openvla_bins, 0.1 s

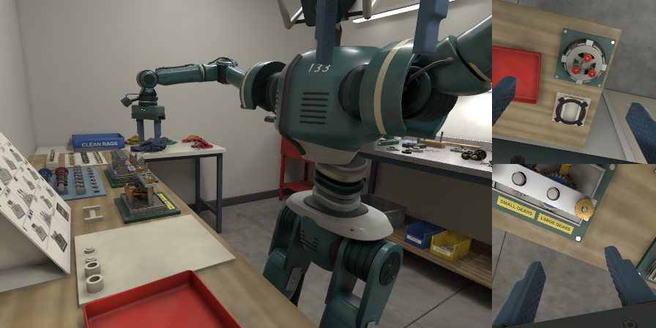R -348 -88 1041, -4 97 22, -93 -12 36, 60. L 128 -122 305, -3 97 23, 51 21 -83, 110. Base. Camera 379, 3 -97 -23

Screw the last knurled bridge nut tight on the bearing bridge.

130 124 128 128 124 127 139 128 128 128 128 128 128 255 128 128 128
